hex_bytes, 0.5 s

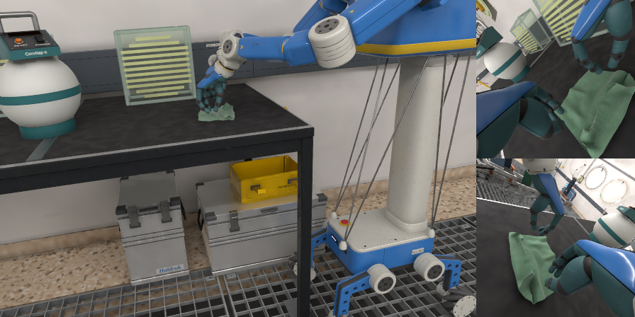R -91 287 1349, 4 100 -6, -76 -1 -65, 11, tips 15 35 124, 21 60 125, 4 61 125. L -105 297 1207, 2 100 9, 97 0 -26, 10, tips 13 -35 123, 24 -60 127, 3 -59 126. Base. Camera 1172, -2 37 93, 100 6 0

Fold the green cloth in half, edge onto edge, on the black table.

7D984585C799879C61F2D8008217FE8007F28007FD7E87FE82C87084C85A8655B8E8780D7F580A7F38077FD800800800800800800
